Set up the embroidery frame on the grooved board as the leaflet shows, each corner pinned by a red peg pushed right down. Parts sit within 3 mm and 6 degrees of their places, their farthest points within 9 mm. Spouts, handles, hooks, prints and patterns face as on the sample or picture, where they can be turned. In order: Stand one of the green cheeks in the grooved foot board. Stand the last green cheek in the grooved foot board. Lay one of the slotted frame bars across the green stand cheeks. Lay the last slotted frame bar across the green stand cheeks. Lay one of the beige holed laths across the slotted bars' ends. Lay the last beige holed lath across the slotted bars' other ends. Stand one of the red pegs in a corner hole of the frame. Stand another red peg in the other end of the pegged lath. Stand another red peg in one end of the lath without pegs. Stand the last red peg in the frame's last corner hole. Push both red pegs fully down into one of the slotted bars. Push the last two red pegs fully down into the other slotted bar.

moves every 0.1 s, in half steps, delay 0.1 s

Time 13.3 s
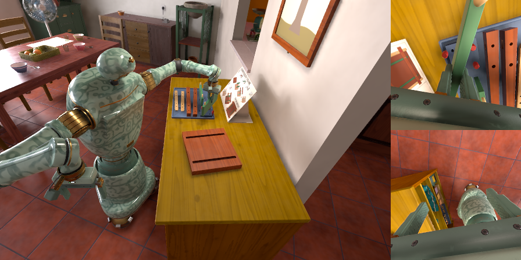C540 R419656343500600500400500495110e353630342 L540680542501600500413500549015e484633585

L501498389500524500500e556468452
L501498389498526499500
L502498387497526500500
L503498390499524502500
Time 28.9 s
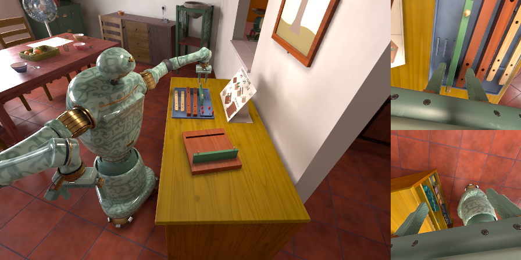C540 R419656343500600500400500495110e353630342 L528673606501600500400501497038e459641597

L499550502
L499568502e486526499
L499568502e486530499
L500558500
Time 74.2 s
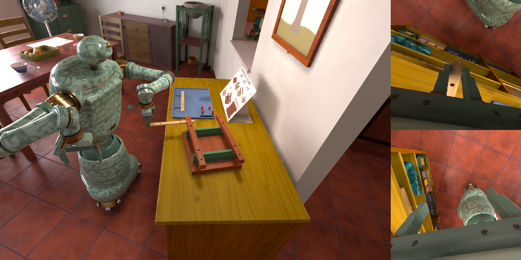C540 R401657381500600501402500479110e336629369 L448683479500600500478500598023e467640549

L575498518e502510530
L576498519e502510527
L575500518
L575500518
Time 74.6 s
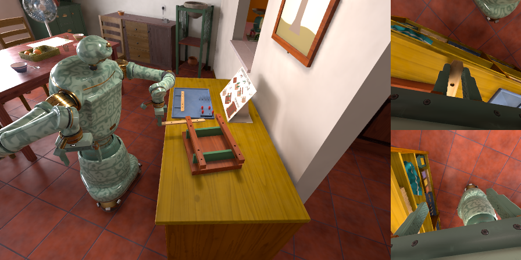C540 R401657381500600501402500479110e336629369 L465683483500600500478500598023e467643554

L573498517
L562498515
L543498511
L522498507
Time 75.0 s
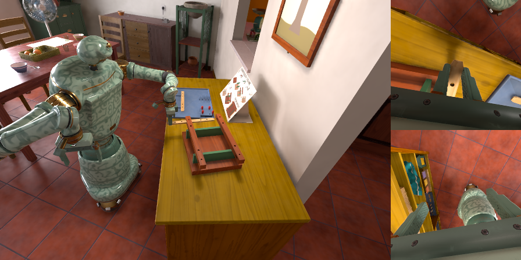C540 R401656381500600500402500479110e336629369 L477683486500600500478500598023e467643556

hold
hold
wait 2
L500500500
L504500501
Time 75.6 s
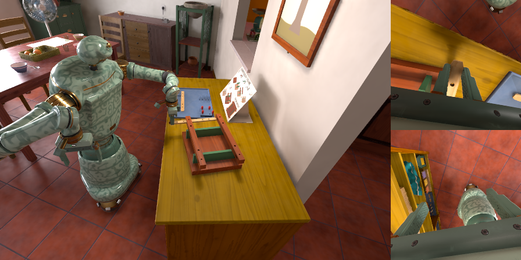C540 R401656381500600501402500479110e336629369 L478683486500600500478500598023e467644557

L507500501
L509500502
L510500503
L512500504
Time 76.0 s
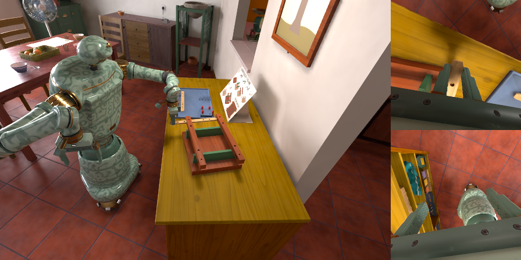C540 R401656381500600500402500479110e336629369 L480683486500600500478500598023e467644556

L510500503
L506500502
hold
hold
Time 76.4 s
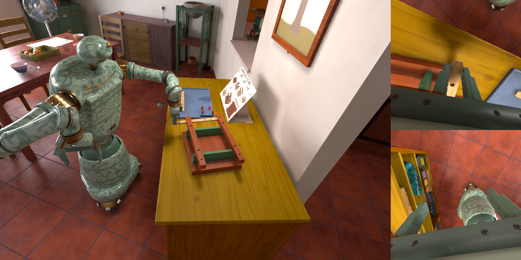C540 R401656381500600500402500479110e336629369 L482683487500600500478500598023e467644556

L508500503
L519500505
L532500508
L538500510
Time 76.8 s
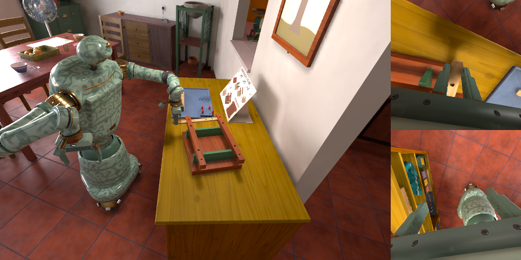C540 R401656381500600500402500479110e336629369 L486683487500600500478500598023e467644556

L543500511
L544500512
L535500510500500500500
L525500507
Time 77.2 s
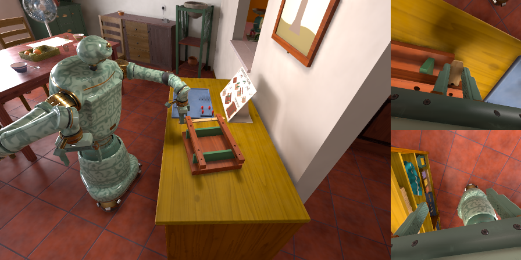C540 R401656381500600500402500479110e336629369 L494683489500600500478500598023e467644555

L512500504
hold
hold
L500500500500500500515
hold
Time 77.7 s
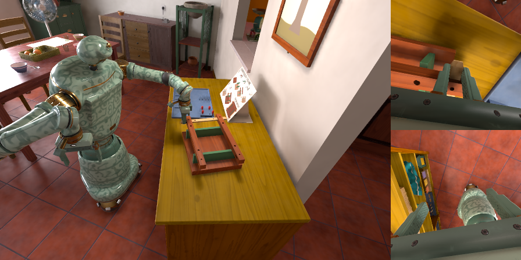C540 R401656381500600501402500479110e336629369 L496683490500600500478500598023e467644555

hold
hold
hold
hold
L500490500
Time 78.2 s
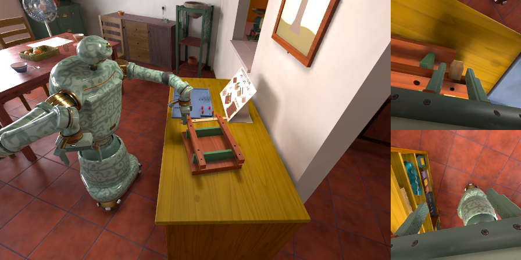C540 R401656381500600500402500479110e336629369 L496683490500600500478500598038e467645555

L500478500
L499464502
L499456502
L500460500
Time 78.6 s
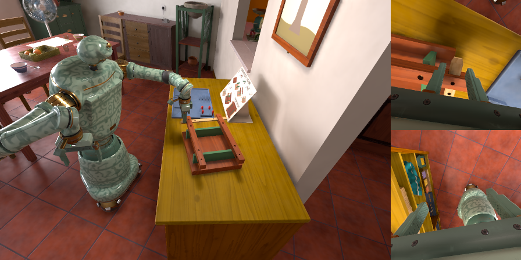C540 R401656381500600500402500479110e336629369 L496677490500600500478500598038e467640555

L500472500
hold
L499494502
hold
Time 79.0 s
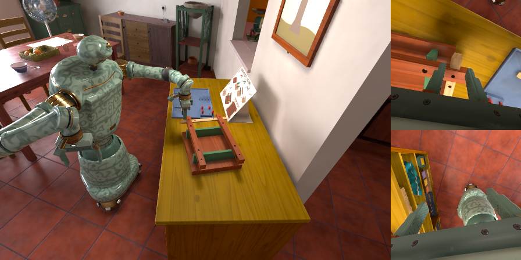C540 R401656381500600500402500479110e336629369 L496673490500600500479500598038e468637554

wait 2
B502498498
B505494496
B509490492
B513485489
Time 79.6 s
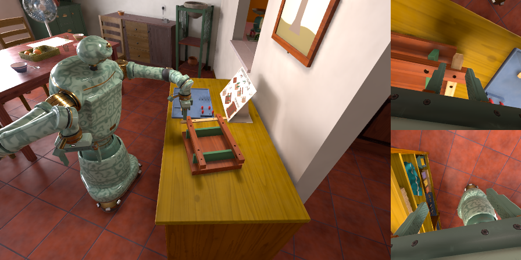C540 R401656379500600500402500480110e335629367 L497673487500600499479500598038e469637550

B516482486
B518479484
B520477482
B521475481
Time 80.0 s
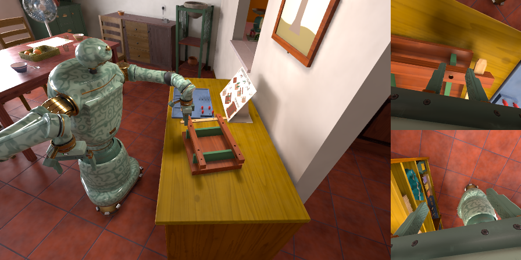C540 R399656367500600500401500484110e333629357 L499673471500600500483500599038e475637534

B522474481
B522474481
B522475481
B520477482
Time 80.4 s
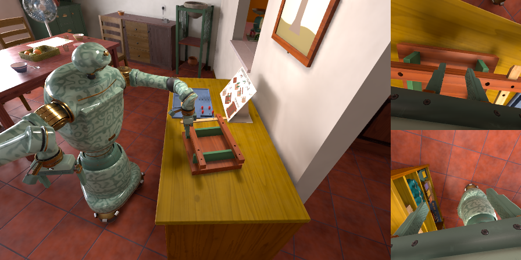C540 R396656351500600501401500490110e329629345 L502673449500600500489500599038e481637513

B518479483
B515482486
L499498502 B512486489
B509489492
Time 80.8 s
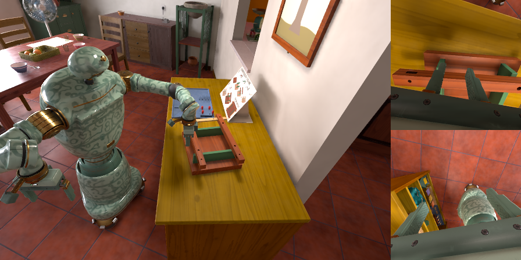C540 R393657338500600501400500494110e326629336 L503673431500600500494500600038e485637498

B506494495
hold
hold
hold
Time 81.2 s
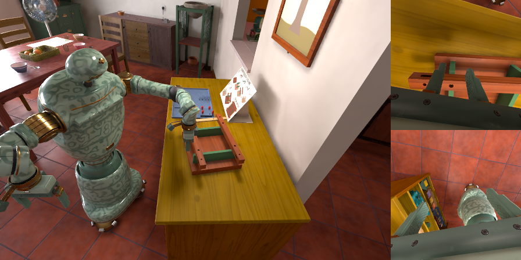C540 R392657335500600501400500495110e325629334 L503673426500600500495500600038e486637495

hold
hold
hold
hold
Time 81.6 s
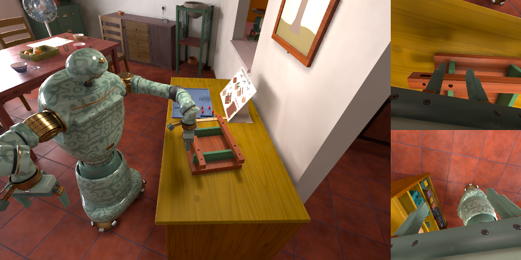C540 R392657335500600500400500495110e325629334 L503673427500600500495500600038e486637495

L497498513500496500500
L495500532500490500500
L493500561500480500500
L492500585500470500500
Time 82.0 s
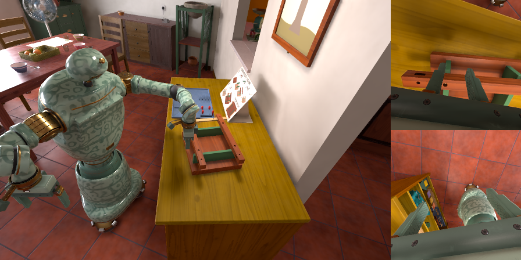C540 R392657335500600501400500495110e325629334 L502673435500600500484500599038e487637502

L491498602500464500500
L489498611500462500500
L487500614500462503500
L488500615500462503500
